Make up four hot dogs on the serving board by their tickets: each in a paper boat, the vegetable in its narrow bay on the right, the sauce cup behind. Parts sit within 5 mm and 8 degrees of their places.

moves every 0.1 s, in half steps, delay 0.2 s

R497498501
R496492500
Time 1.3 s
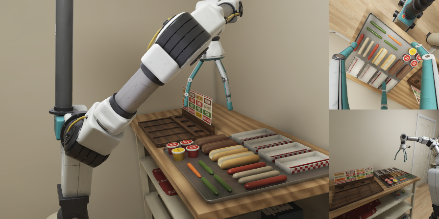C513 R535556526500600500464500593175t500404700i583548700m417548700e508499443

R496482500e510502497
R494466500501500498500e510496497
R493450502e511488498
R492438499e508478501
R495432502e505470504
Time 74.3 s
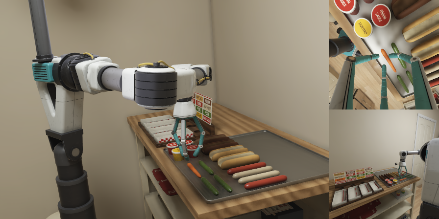C513 R510605538500600500571500430035t500476700i521511700m479512700e489525452

R499546497
R497542497
R498534499
hold
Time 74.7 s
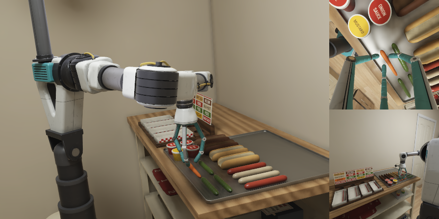C513 R510612538500600500571500430035t500476700i521511700m479512700e490525453

R497510501
hold
hold
hold
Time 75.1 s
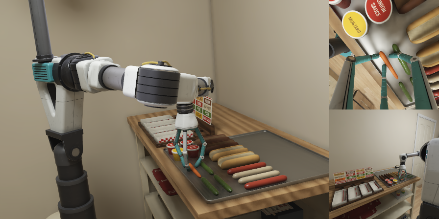C513 R510615537500600500571500430035t500476700i521511700m479512700e491524453

Rt500504500i497499500m503498500
Rt500507500i495498500m508495500
Ri495497500m505497500
Rt500507500i495497500m505497500
Ri495497500m504498500
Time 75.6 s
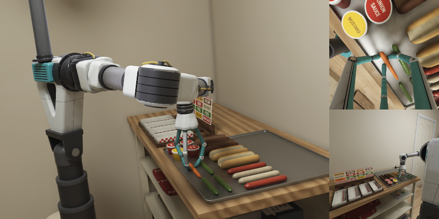C513 R510616538500600500571500430023t500482700i516509700m485508700e491524453

Rt500504498i495497498m505497498
Rt500506497i490494496m509495496
Rm507497497
R498496499t500506498i489493496m507499498
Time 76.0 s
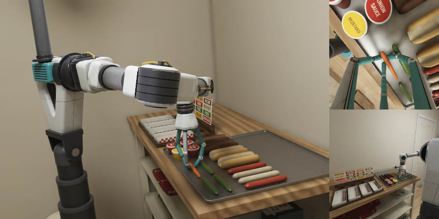C513 R510615538500600500571500430016t500486699i515509700m489505699e491524453

R497486501
R496474500i490493497m507500499
R496458500
R496448499
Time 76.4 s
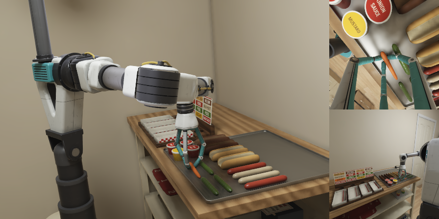C513 R510614538500600500571500430015t500487698i515509700m489505699e490524453

R498442499
R497442501i490492496m507501498
R497456501
Rt500505499i489494496m507497497
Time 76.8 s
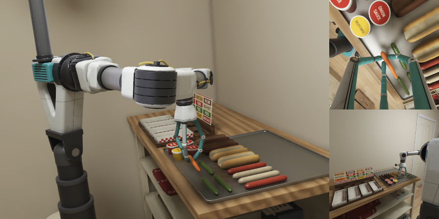C513 R510606537500600500571500430015t500488698i515509700m490505699e489524452

hold
hold
hold
R495480513
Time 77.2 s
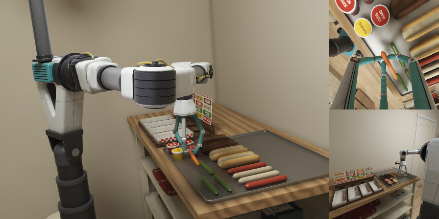C513 R510603537500600500571500430013t500489698i515509700m491503698e489524452

R493466529
R488460560501502498500i490492496m507500498
R482468587501508498500
R478478614503516499500
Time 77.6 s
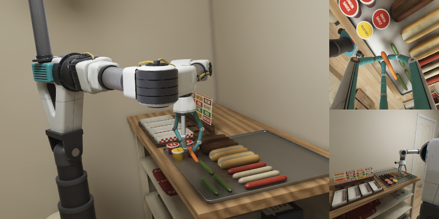C513 R510599541500600500571500430013t500489698i515509700m491503698e492523455

R474486629503526499500
R473492638505536498500
R472494641505542498500
R472496641506546496500
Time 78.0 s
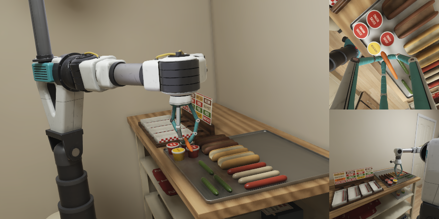C513 R506597560501600501562500422013t500489699i515509700m491503698e509520472

R470496641506546496500
R470496641506548496500
R470496641506548496500i490492496m507501499
R472496641506548496500
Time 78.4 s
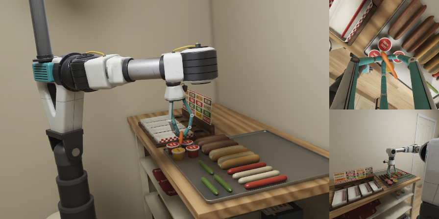C513 R503596583504600503540501408013t500489699i515509700m491503698e522518496

R473496639506548496500
R473496639506546496500i489494496m506498498
R471496639506546496500
R470496641506546496500e494454650
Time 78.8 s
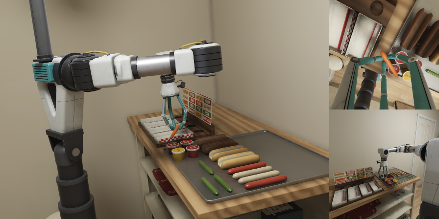C513 R499596606507600504514503401013t500489699i516509700m491504699e528518522

R472496641506548496500e484450644
R474494642506548496500
R473496639506548496500
R472496641506548496500
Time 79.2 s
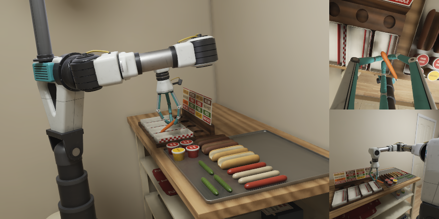C513 R495596629510599504488505401013t500489698i515509700m491503699e526512548

R472496641506546496500
R472496641507546494500
R471496639507546494500
R471496639507546494500
